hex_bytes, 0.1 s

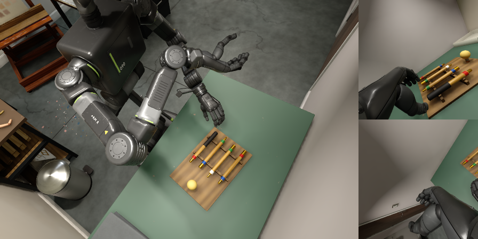R 132 547 530, 76 -12 64, 52 71 -48, 56, tips 15 11 124, 21 82 125, 4 82 125, -12 83 122, -28 85 109. L 50 975 480, 18 85 -50, -55 51 66, 59, tips 15 -10 124, 21 -84 126, 4 -84 125, -12 -85 122, -28 -87 110. Base. Camera 1860, -10 89 45, 99 11 0

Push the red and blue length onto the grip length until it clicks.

74385982986E81EA156A380080080080080080080080080080080080080080080080080080080080080060F800800800800800800800800800800800800800800800800800800
